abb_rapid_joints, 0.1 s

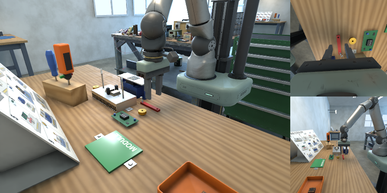R joints 13 20 26 118 -12 44 -69, 463 70 62, 0 0 -100, 100 -1 0, 40. Torso joints 502. Base. Camera 875 474 321, -61 -67 -42, -73 68 -2
MoveAbsJ [12.8,19.9,25.8,118.4,-12.3,44.4,-68.7], vmax, fine, tool0;
g_MoveTo 39.7;
Set_torso [501.7];
Set_base [0.0,0.0,0.0];

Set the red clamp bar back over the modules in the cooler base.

MoveAbsJ [12.5,20.8,25.5,118.7,-12.9,43.2,-68.2], vmax, fine, tool0;
g_MoveTo 26.7;
Set_base [0.0,-0.2,0.0];
